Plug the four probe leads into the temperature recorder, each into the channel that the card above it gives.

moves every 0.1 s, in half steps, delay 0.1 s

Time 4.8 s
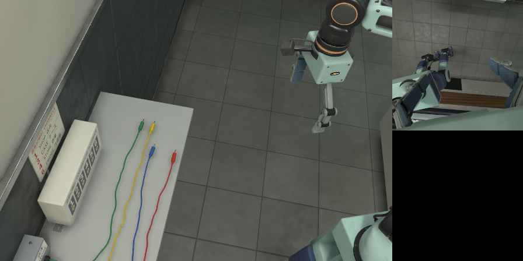C555 R574685402499600500481500598138e652619361

hold
B504498500
B513491500
B524483500
B535476499
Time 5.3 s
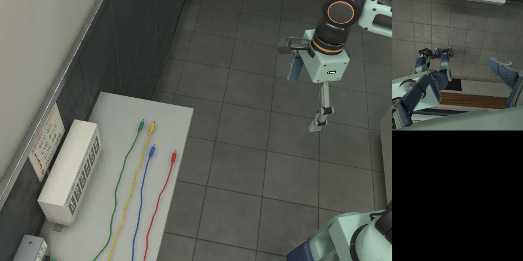C555 R571684403499600500481500598138e650619362

B542472499
B545470500
B543470500
B537474499
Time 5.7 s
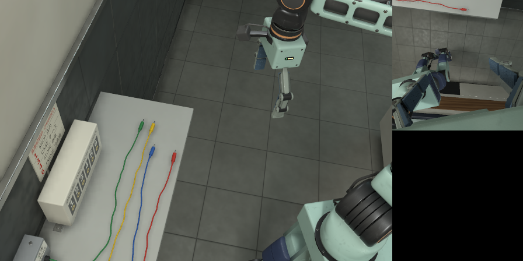C555 R550685412499600500482500598138e631619370

B529480499
B518488500
hold
hold
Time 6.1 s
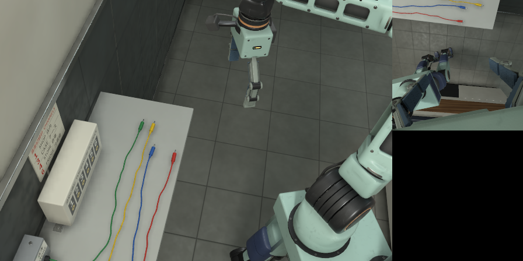C555 R537685418500600500482500598138e616619377

hold
hold
hold
hold
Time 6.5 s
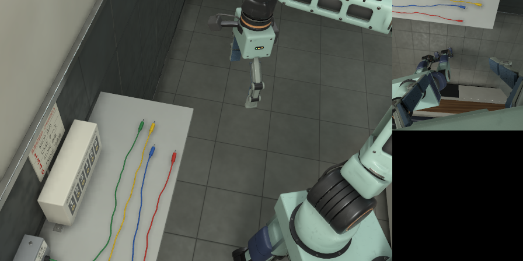C555 R539685417499600500482500598138e617619377

R489510505500502500460
R477522512500508500460
R466532517500518500460
R460536520500528500460
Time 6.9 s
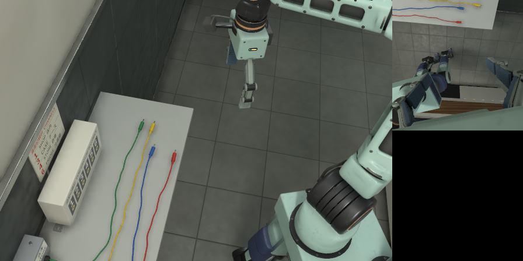C555 R535688419500600500486500599124e614618377

R458538522502534500460
R458538522502536502460e446492501
R458538522502538502460e454500518
R460540522500538502460
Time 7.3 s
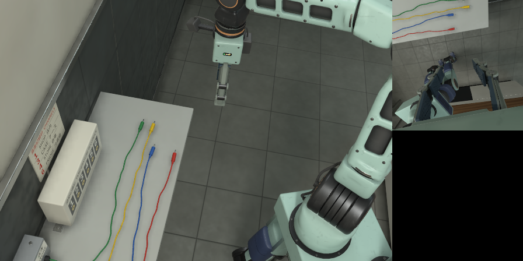C555 R526696424500600500512500599067e601615376

R458540522500538500466
R458538522502538500500
R458538522502538502500
R458538522502538502500
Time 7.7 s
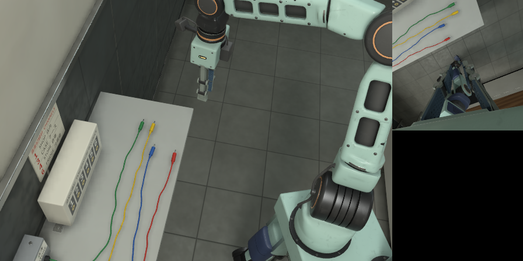C555 R517705429500600500540500592026e592617385

R460540522502538500500
R458538522502536502500
R458538522502536502500
R460538522500538500500
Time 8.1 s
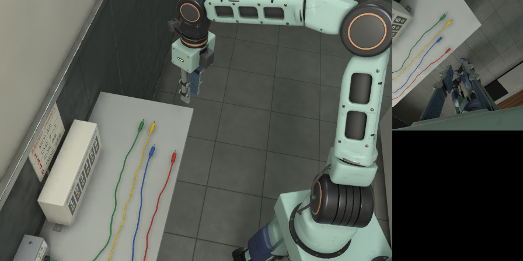C555 R508714434500600500564500577026e585622394

R460542520500538500500
R460544520502538502500
R462542519502538502500
R464542519502538500500e471532534
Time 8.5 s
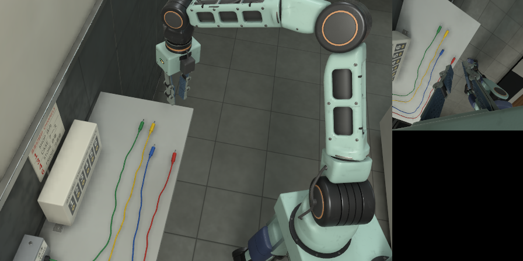C555 R499723439500600500584500555026e577628402

R464546519500536500500e474538538
R466548519500536502500e476540538
R468548517502538502500e477540534
R468548515502538502500e479542534
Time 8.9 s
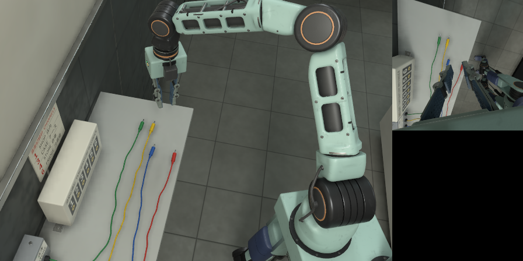C555 R492734443500600499596500529026e570636410

R472550516502538500500e476540526
R475554514500536500500e474540524
R477554512500536500500e478540524
R477556512502538502500e484544527
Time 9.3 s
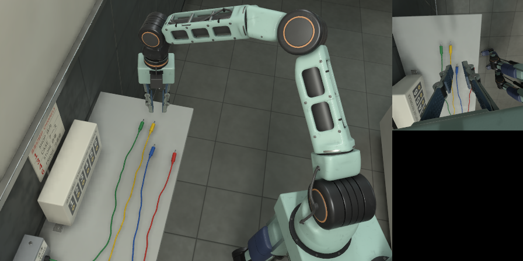C555 R486745446501600500600499501026e564646417

R481558510502536502500e486544527
R483554509500530502500e482538518
R487546507500518500500e483528511
R492534503500508500500e491526511
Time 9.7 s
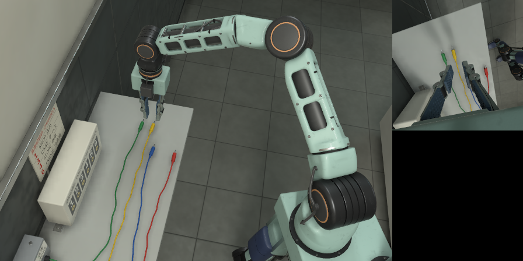C555 R482757448500600499597500477026e560655422

R496518502e499516510
Re502504504
R500500500
hold
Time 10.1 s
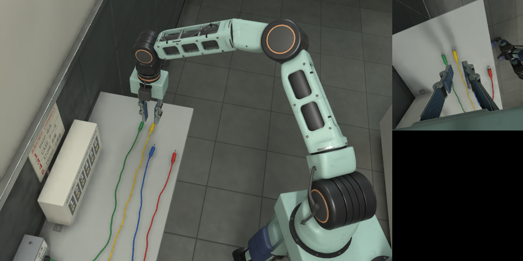C555 R481760448500600500597500475026e559659423

R500502500
R500510502
R499522506
R499534510
R499540510
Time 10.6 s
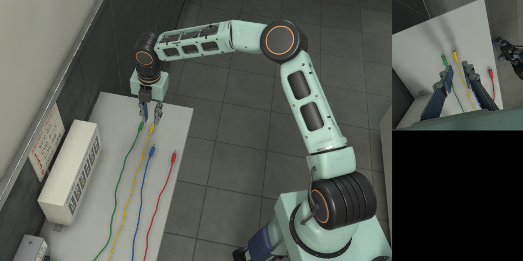C555 R481763449500600500597500475026e559660424

R499542508
R499542508
R500536504
R500530502
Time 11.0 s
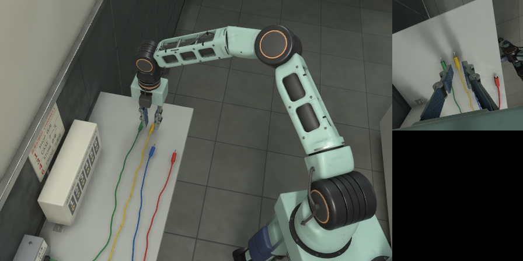C555 R481772451500600499597500475026e557666426

R500520500
R500512500
R500506500
R500504500
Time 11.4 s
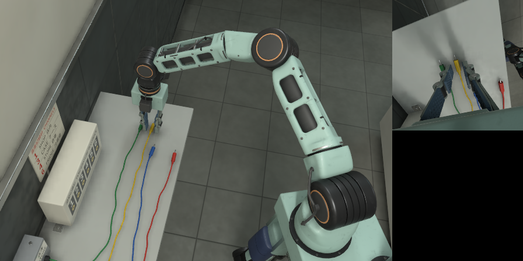C555 R481777451500600500597500475026e556668427

hold
R500500500500500500474
hold
hold
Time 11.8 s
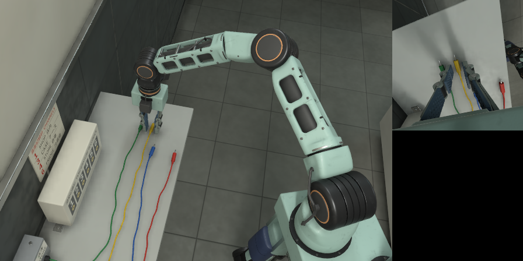C555 R481777451500600500597500475023e556669427

hold
hold
hold
R500498500
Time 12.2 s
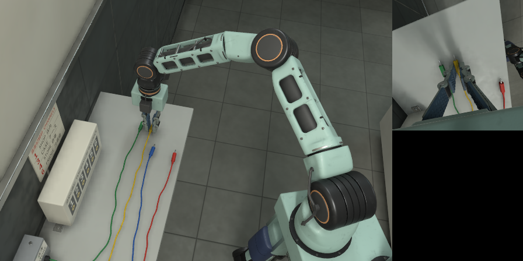C555 R481777451500600500597500475010e556669427

R500486500
R500470498500498500500
R497458490500490500500
R492456475500482500500
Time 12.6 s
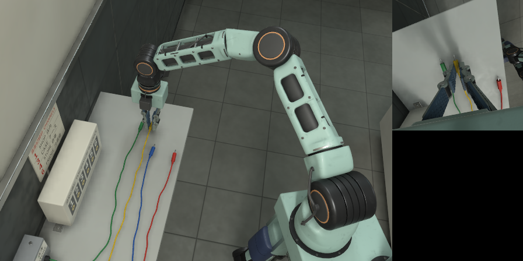C555 R481773451500600500597500477010e557667426

R484464456500472500500
R481476444500464500500
R478488436500462500500
R478496436500462500500
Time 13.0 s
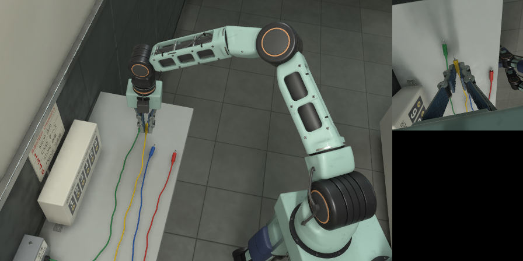C555 R477766441500600500600500499010e557662424

R476500434500462500500
R476500434498462500500
R478498436498460500500
R478500434498460500500
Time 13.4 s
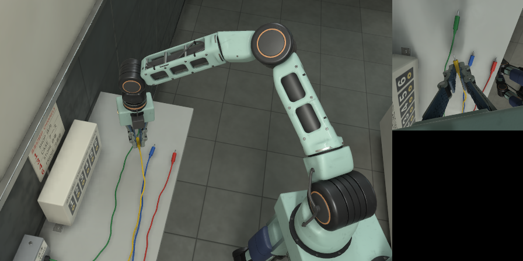C555 R472766427500600500596500528010e553660422

R478500434500462500500
R478500434500462500500
R476498434500462500500
R476500436500462500500
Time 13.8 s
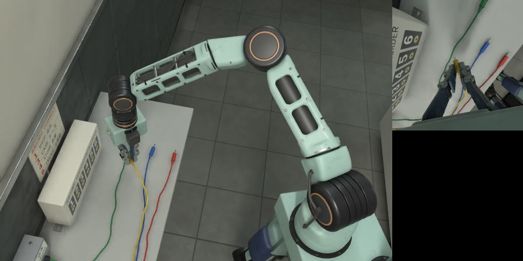C555 R467766412500600500584500555010e548661419

R478500434500462500500
R478500434498462500500
R478498436498460500500
R476498436500460500500
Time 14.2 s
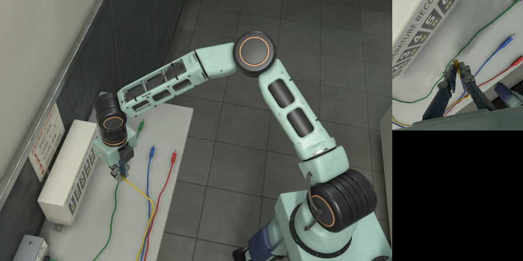C555 R462766398500600500564500577010e542662416

R478500434500462500500
R478500434500462500500
R476498436500462502500
R472498437500464502500
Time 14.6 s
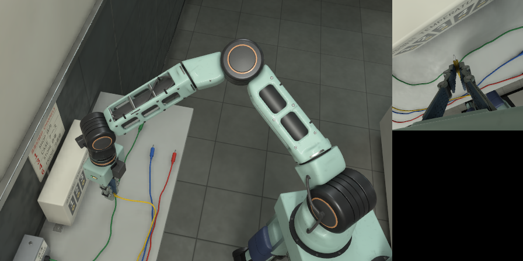C555 R457765383500600500538500592010e535664412

R467502445500470500500
R464504455500478500500
R464502475
R470502493
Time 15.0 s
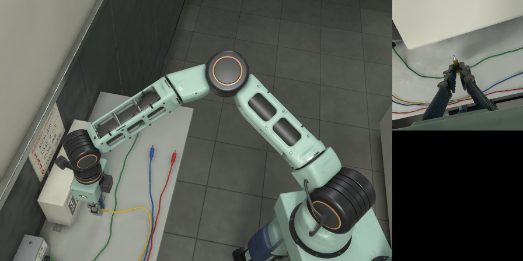C555 R449766372500600500519500598010e527667406

R484502501
R494500501500498500500
R500500500500498500500
R500500500
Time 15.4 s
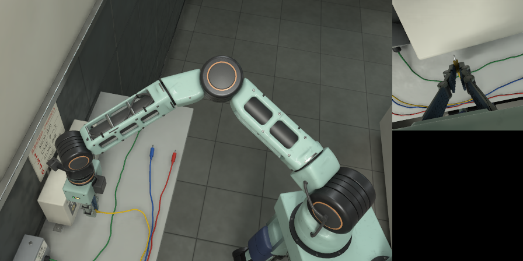C555 R446766372500600500518500598010e524670403

hold
R492500501
R486502501
R482502502500498500500
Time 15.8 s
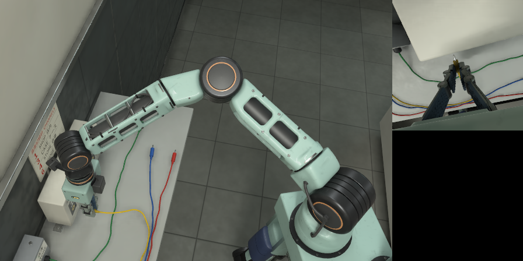C555 R445766372500600500518500598010e524670403

R484502503
R486500503
R488500501
R488500501
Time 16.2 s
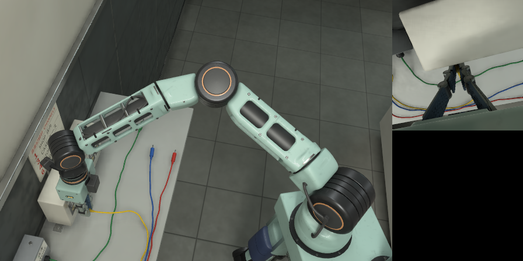C555 R442766373500600500518500598010e521672402

R488500503
R486500503
R482500502
R476500504
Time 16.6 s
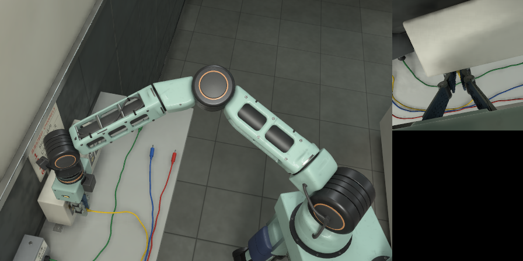C555 R440766373501600500518500598010e520673400

R476500504
R472500503
R471500505
R478500504
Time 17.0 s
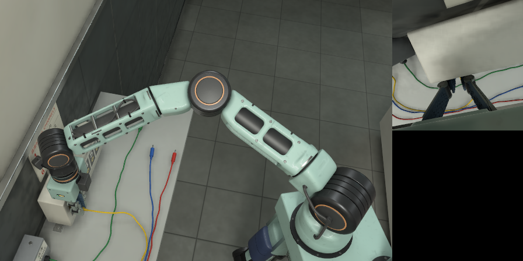C555 R438766373503600500518500598011e517676398

hold
R486500503
R492500501
R498500500
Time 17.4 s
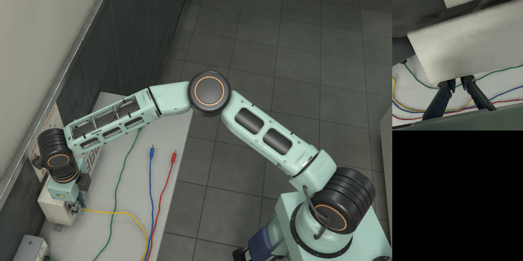C555 R438766373502600500518500598010e517676398

R502498500
hold
hold
R502498500500500500515
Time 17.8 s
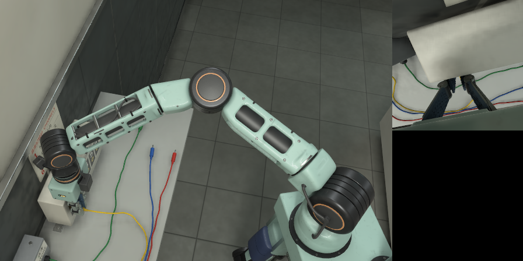C555 R438767373500600500518500598010e519674399

hold
hold
R500500500
R500498500
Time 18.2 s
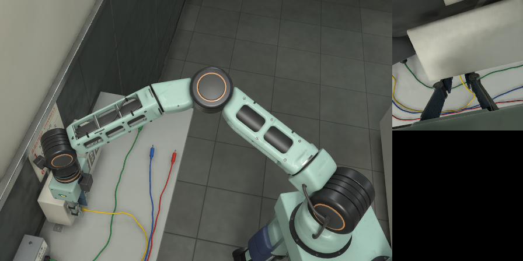C555 R438766373500600500518500598026e519674399

R506486499
R512472499
R524460504500504500500
R533456509500510500500
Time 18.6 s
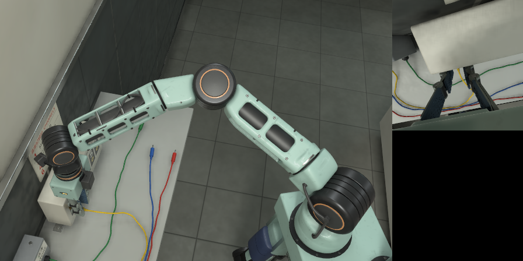C555 R440762373500600500518500598026e520672400

R543464518500520500500
R548480524500530500500
R549490533500536500500
R547496536500538500500
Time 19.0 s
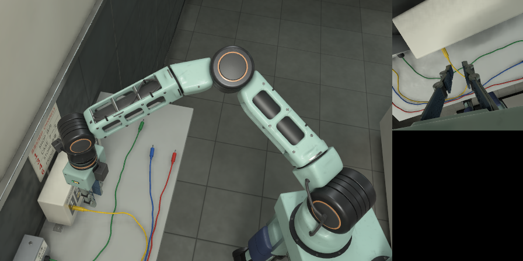C555 R449756378499600500535500594026e528663405

R547500536498536498500
R547502538498536498500
R545502540500536500500
R545502540500536500500
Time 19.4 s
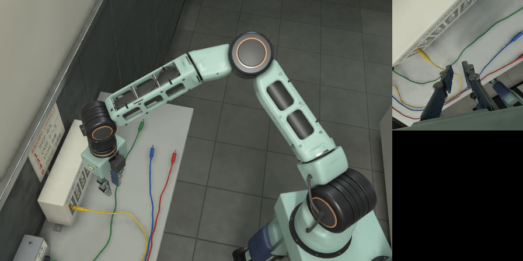C555 R460755386499600500560500580026e538657410

R543504540500536498500
R542504542500536498500
R542504542500536500500
R544504542500536500500
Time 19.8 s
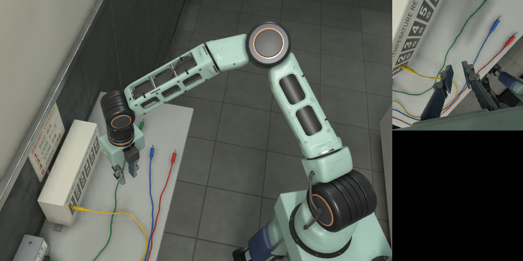C555 R469756395500600500579500561026e547652413

R542504542500536500500
R542504542500538498500
R542504542500536498500
R542504542500536500500
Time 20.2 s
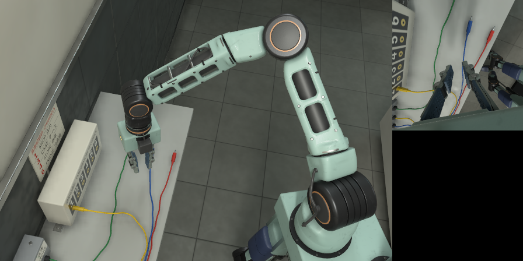C555 R479757404500600500593500536026e555648415

R542504542500536500500
R542504542500536500500
R543506540500536500500
R543508540500536500500
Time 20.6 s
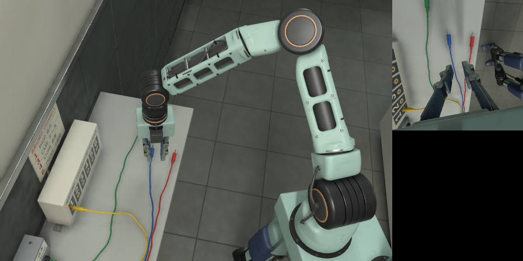C555 R488758413500600500600500510026e563644415

R543512540500534500500
R539514538500530498500
R532514529500520498500
R522514520500510500500
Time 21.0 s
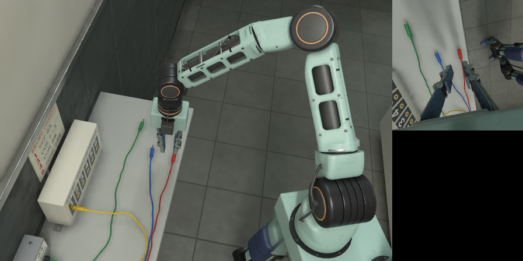C555 R497761421500600500599500486026e570642416

R513508511
hold
hold
hold
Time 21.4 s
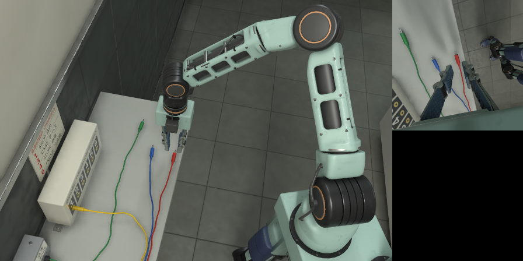C555 R499762423500600500599500483026e572642416

R500512500
R500524500
R500532500
R500534500
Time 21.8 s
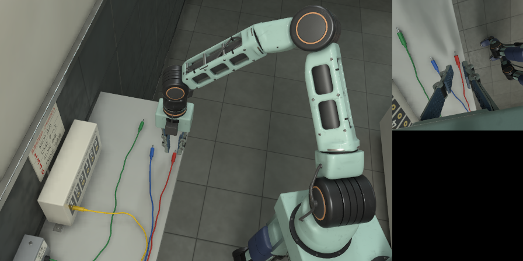C555 R499766423500600500599500483026e571644417

R500538500
R500538500
R500532500
R502526500
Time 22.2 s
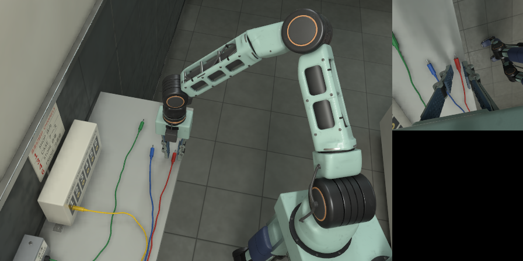C555 R499774423500600500599500483026e568648420

R500518500
R500510500
R500504500
R500502500
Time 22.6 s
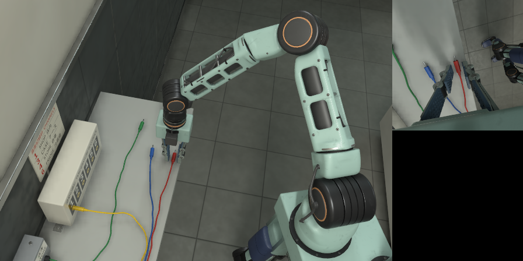C555 R499777423500600500599500483026e566650421

hold
hold
R500500500500500500474
hold
hold
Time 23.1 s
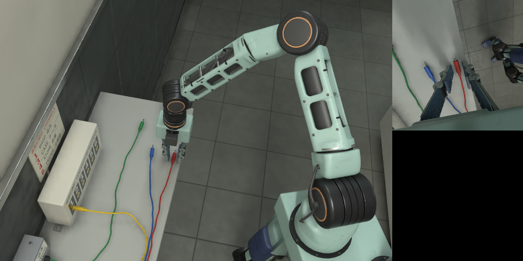C555 R499777423500600500599500483025e566650421

hold
hold
hold
R500492500
